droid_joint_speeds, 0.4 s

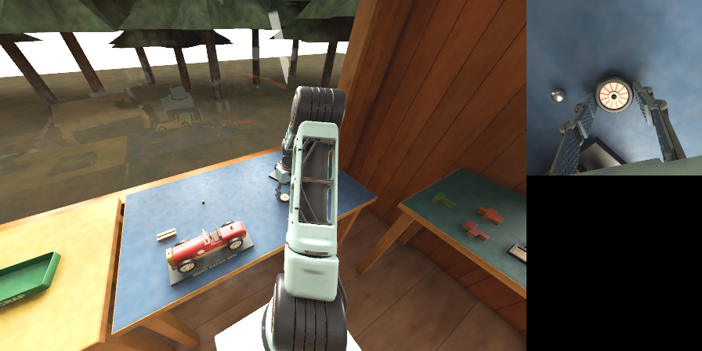R joints 34 43 4 95 -4 42 -28, 486 -275 26, 1 0 -100, 1 100 0, 61. Torso joints 331. Base. Camera -4 96 677, 68 -34 -65, -45 -89 0

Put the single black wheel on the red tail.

[-0.17, -0.39, -0.05, 0.30, 0.08, 0.09, 0.35, 0.64, 0.000, 0.000, 0.000, 0.000]
